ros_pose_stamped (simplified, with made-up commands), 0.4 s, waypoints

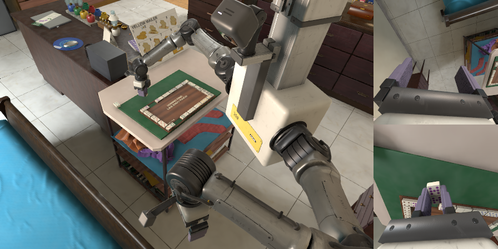R 332 -647 59, 0 0 -100, -66 -75 0, 23. L 438 281 424, 0 0 -100, 0 -100 0, 94. Base. Camera 559 524 1010, -28 -64 -72, -93 37 3
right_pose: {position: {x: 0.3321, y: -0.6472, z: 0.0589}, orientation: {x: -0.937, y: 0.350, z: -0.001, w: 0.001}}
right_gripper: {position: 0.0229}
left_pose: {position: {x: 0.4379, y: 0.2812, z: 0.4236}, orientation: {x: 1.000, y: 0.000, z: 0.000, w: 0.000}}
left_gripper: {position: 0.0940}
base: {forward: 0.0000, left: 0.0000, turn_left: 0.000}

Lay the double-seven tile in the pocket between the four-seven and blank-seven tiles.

right_pose: {position: {x: 0.3121, y: -0.6049, z: 0.0608}, orientation: {x: -1.000, y: 0.006, z: -0.002, w: 0.000}}
right_gripper: {position: 0.0180}
left_pose: {position: {x: 0.4379, y: 0.2811, z: 0.4236}, orientation: {x: 1.000, y: 0.000, z: 0.000, w: 0.000}}
